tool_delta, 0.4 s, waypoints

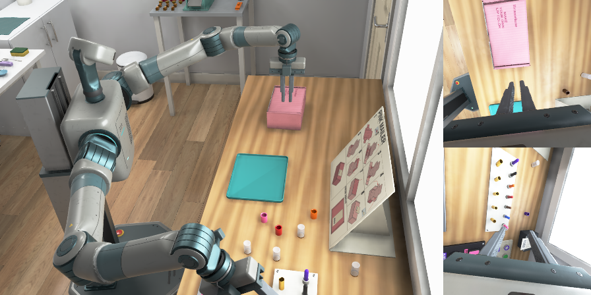R 41 881 552, 56 82 -10, 81 -57 -14, 65. L 184 926 1519, 0 100 1, 98 0 -19, 16. Base. Camera 1104, -5 60 80, 100 8 0

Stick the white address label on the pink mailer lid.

R500500500 L500500500 B490427524
